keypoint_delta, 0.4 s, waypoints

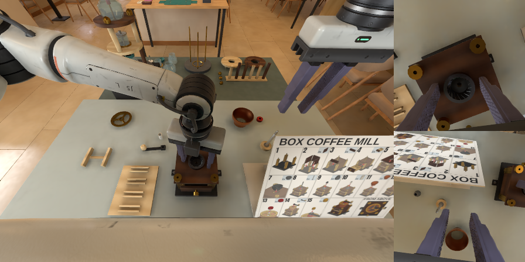R 229 233 239, 0 100 0, -100 0 3, 38. L -1 418 183, 0 100 -1, 97 0 -26, 72. Base. Head 0 54. Camera 537, 0 81 58, 100 0 0

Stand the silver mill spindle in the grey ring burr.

R523547520488499501512500500 L472463516 B500500500
